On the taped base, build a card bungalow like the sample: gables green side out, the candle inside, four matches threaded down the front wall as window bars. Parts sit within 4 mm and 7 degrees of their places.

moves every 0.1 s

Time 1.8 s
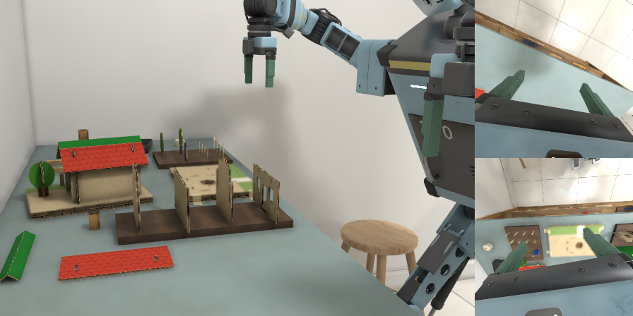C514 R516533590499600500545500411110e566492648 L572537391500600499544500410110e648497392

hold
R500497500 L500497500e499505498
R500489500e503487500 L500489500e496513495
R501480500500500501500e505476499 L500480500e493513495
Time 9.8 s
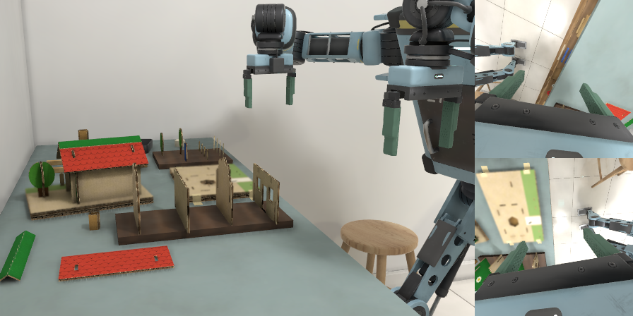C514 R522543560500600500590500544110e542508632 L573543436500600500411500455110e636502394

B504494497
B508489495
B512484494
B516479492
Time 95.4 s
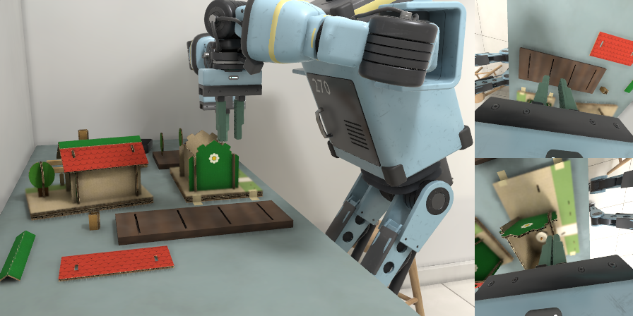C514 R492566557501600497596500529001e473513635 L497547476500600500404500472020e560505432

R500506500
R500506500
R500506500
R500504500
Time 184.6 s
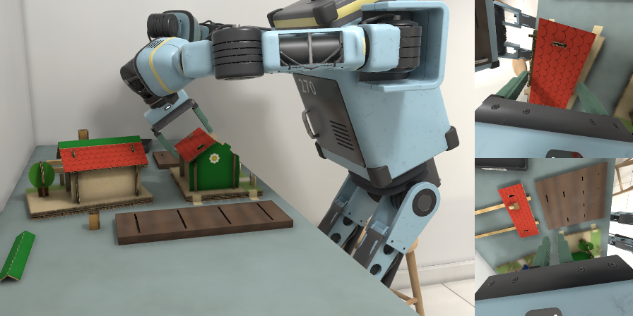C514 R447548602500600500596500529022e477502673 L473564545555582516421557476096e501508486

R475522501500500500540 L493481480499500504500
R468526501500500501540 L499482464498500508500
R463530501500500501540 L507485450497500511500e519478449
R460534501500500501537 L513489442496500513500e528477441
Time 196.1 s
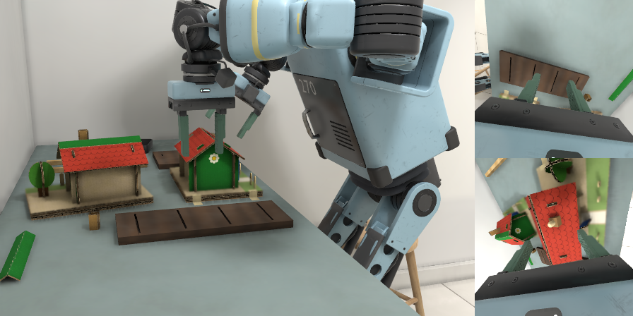C514 R492554551449584483580554524089e466487612 L485553461500600500406501465052e554496427

R456475513503500490500 L487525452500492500500
R447486515504500488500 L487526449499492500500e501508499
R445496517504500487500 L487525449499492501500e499506500
R448501527504500487500 L487525449499492501500e496509501
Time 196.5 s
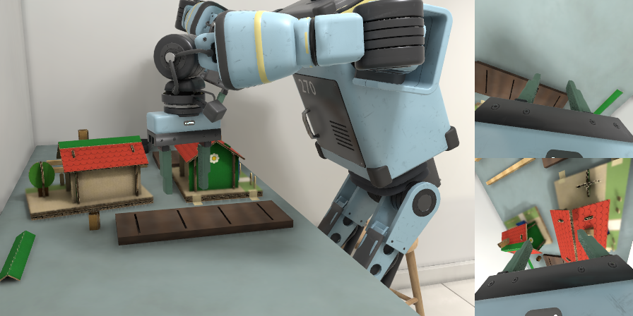C514 R471547557464592488588538527089e466486637 L479564439500600500411501454052e555500427

R455501538504500487500 L487525450500492501500e491511503
R465500549504500486500 L489523454500493500500e488510505
R475500555504500486500 L490519460499493501500
R485501553504500488500 L491517468499494501500
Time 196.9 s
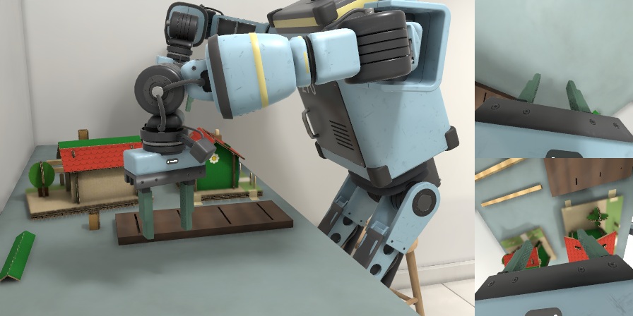C514 R454547577483598494594518528089e470490658 L474574419500600501417500445052e550505429

R490500548503500491500 L492513475499496500500
R493500540503500492500e514501527 L495509482499497500500
R494500532503500494500 L496506487
R496499522502500496500 L496506486500498501500
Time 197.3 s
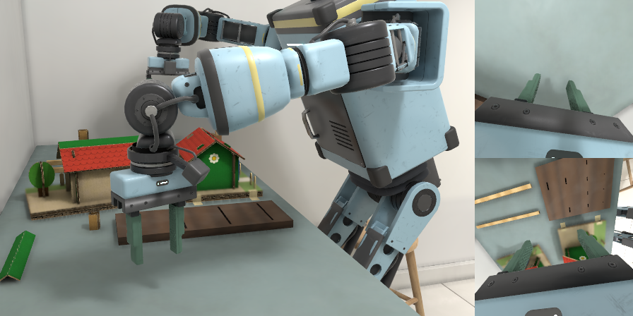C514 R450547595495600498596505529089e476492670 L472578411500600500420500441052e545508431

R497500516501500497500 L496507486500498500500
R497500514501500497500 L498505491
R497500514501500497500
R499500509
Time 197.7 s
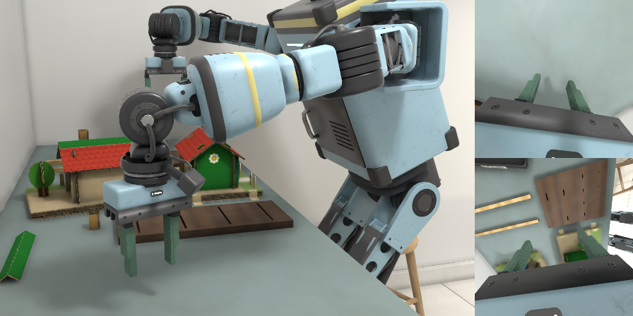C514 R449547601500600500596500529089e478493674 L471580407500600500421500439052e542509433

R500500503
hold
hold
hold
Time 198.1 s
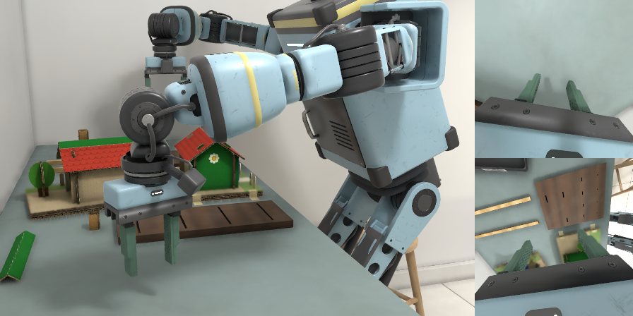C514 R449547602500600500596500529089e479493674 L471580407500600500421500439052e542509432

B500500499
B501503491
B503507477
B506512461
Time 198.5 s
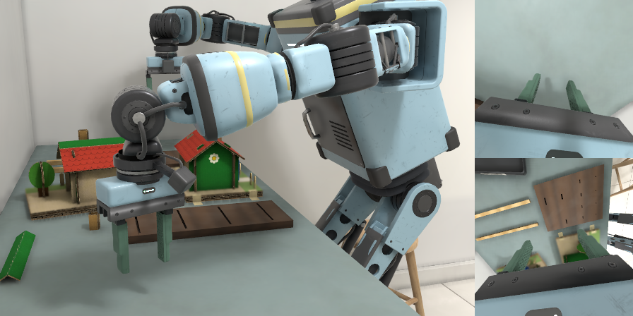C514 R450547605500600500597500526089e482493676 L466580409500600500419500442052e538509432

B508516448
B509519438
L500501500500499500500 B510520432
B510520432
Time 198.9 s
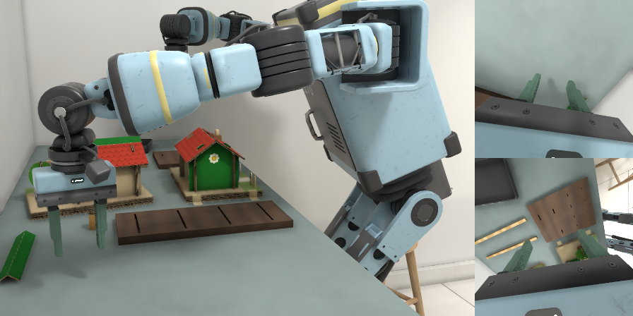C514 R456547618500600500600500509089e500493683 L437580423500600500410500456052e512509433

B510520435
B509517443
B507514454
B504509469
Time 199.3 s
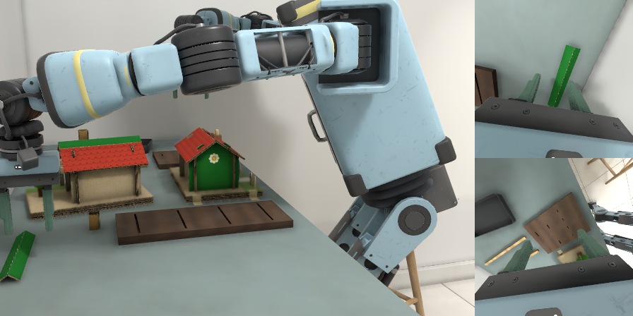C514 R464547630500600500600500491089e519493686 L412580441500600500404500473052e487509438

B502504486
hold
hold
hold
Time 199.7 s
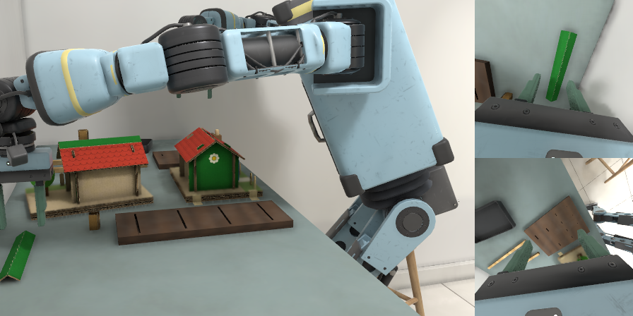C514 R466547632500600500599500489089e522493686 L409580444500600500403500475052e484509439

hold
L495509499500500500494
L491519498500499500500
L492526499
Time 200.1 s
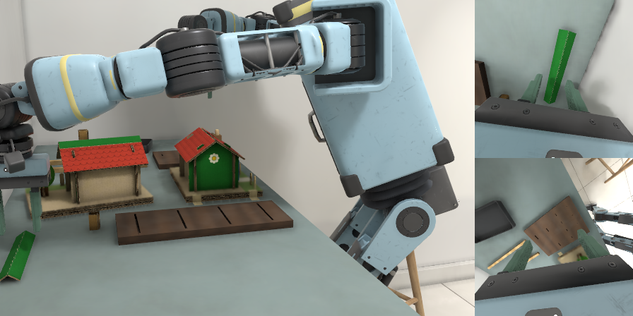C514 R466547632500600500599500489089e522493686 L407584444500600500403500474046e482512443

L496525499
L499521500500500501500
L500514500
L499508500
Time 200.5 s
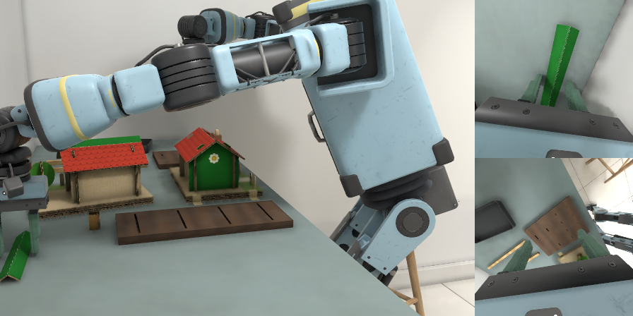C514 R466547632500600500599500489089e522493686 L406593444499600500403500474046e480517446

L499504500
L500502500
hold
hold
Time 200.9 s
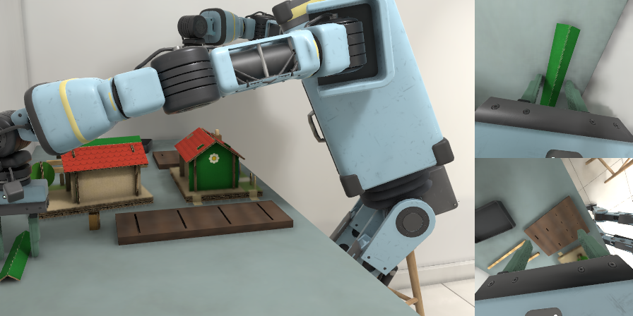C514 R466547632500600500599500489089e522493686 L406594444499600500403499474046e480518447

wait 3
L500501500
L500502500
L500502500
L500501500500500500497
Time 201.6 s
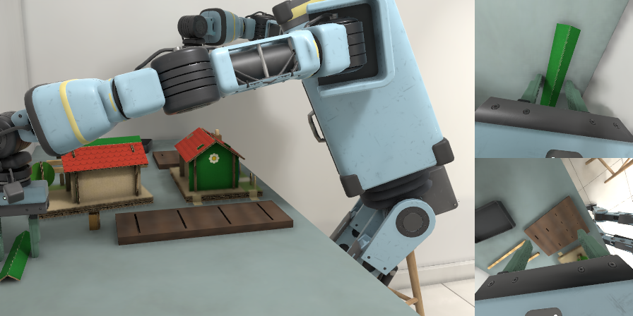C514 R466547632500600500599500489089e522493686 L406595444499600500403499474046e480518447

hold
L499501500500500500497
hold
L500501500500500500497
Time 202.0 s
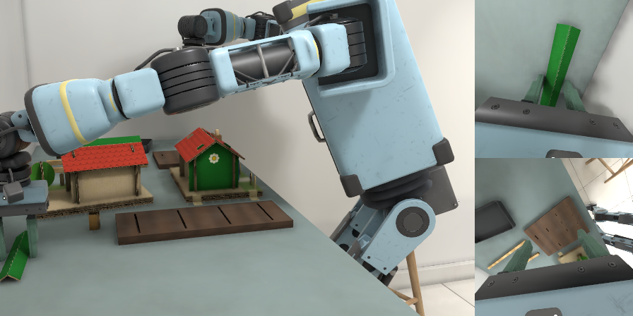C514 R466547632500600500599500489089e522493686 L406595444500600500403500474040e480518447

hold
L500501500500500500497
hold
L500501500500500500497
hold
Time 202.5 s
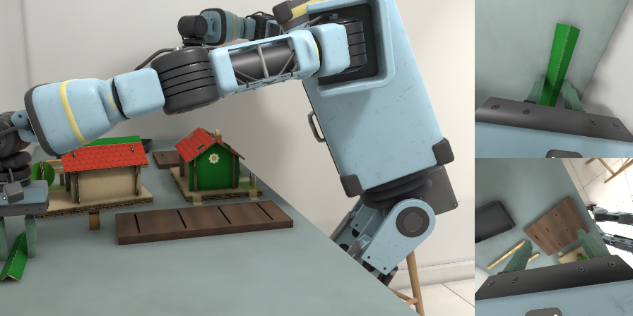C514 R466547632500600500599500489089e522493686 L406595444500600500403500474034e480518447

L500502500
hold
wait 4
L500493500
L501484501
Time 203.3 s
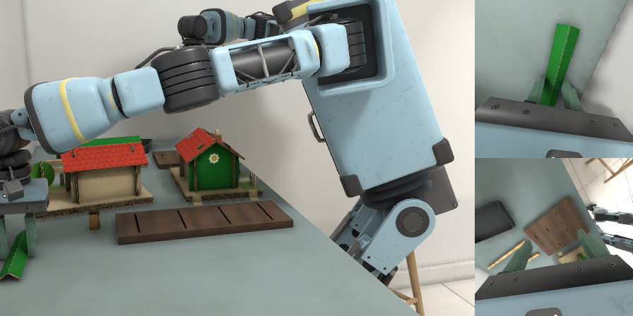C514 R466547632500600500599500489089e522493686 L406593444500600500403500474034e480518447

L506473508
L513467518
L521463528
L526461535
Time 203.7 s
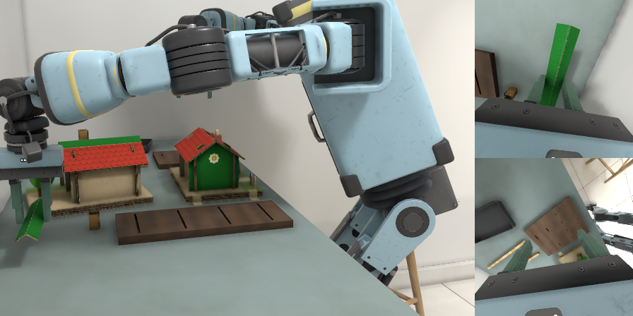C514 R466547632500600500599500489089e522493686 L412578453499600500403499474034e486510437

L529459539e516477481
L531459541e513479486
L533463543501499499500e509483491
L534467545
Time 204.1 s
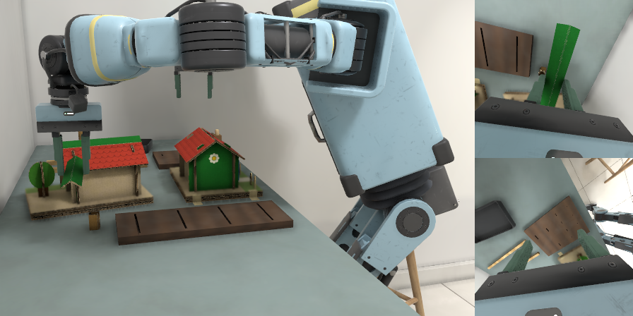C514 R466547632500600500599500489089e522493686 L426562471499600500404499473034e492501431

L536475548
L537483551
L539489553e493491508
L539492553
